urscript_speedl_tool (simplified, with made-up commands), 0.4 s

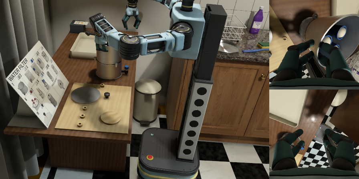R 20 640 1785, -1 100 0, 92 1 38, 55, tips 18 -36 131, 19 36 131, -19 36 131, -19 -36 131. L -130 667 1451, 13 89 43, 26 -45 85, 0, tips 19 7 130, 19 -6 130, -19 -5 130, -19 7 131. Base. Camera 1681, 4 54 84, 100 -7 0

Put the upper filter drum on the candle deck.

right: speedl(in_tool([0.000, 0.000, 0.000, 0.00, 0.00, 0.00]), a=5)
right: rq_move(128)
right: set_thumb([0.000, 0.000, 0.000])
right: set_index([0.000, 0.000, 0.000])
right: set_middle([0.000, 0.000, 0.000])
right: set_ring([0.000, 0.000, 0.000])
left: speedl(in_tool([0.000, 0.006, 0.005, 0.11, 0.00, 0.00]), a=5)
left: rq_move(255)
left: set_thumb([0.000, 0.000, 0.000])
left: set_index([0.000, 0.000, 0.000])
left: set_middle([0.000, 0.000, 0.000])
left: set_ring([0.000, 0.000, 0.000])
set_base([0.000, 0.000, 0.000])
